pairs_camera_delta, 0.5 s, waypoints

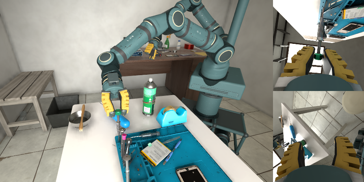R 87 -239 967, -36 93 -9, 40 24 88, 61. L -57 60 436, 24 83 -50, 96 -12 25, 15. Camera 415, 3 -89 -46

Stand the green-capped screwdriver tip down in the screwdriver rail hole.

R: position x=+0 y=+0 z=+0 grip=-1 | L: position x=-1 y=+15 z=-1 rotation rx=+0.4 ry=+1.2 rz=+0.1 grip=-7
